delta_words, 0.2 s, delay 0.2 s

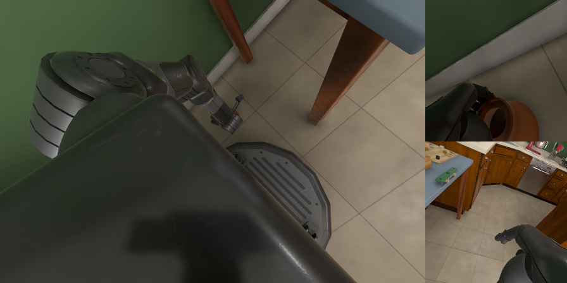R 331 57 -63, -13 97 23, 87 0 50, 96, tips 15 -12 123, 23 103 125, 7 106 126, -10 40 66, -22 39 60. L -308 933 178, 0 100 0, 89 0 -45, 67, tips 16 -6 124, 21 -89 125, 4 -87 125, -13 -84 122, -28 -84 109. Base. Head 49 66. Camera 987, -37 93 6, 93 38 0

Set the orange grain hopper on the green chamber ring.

R right 0t500500500i500503499m500500500r500500500l500500500 L left 1 up 7 close 15t499479499i499513500m500506500r500502500l500500500 B500500500 E499500
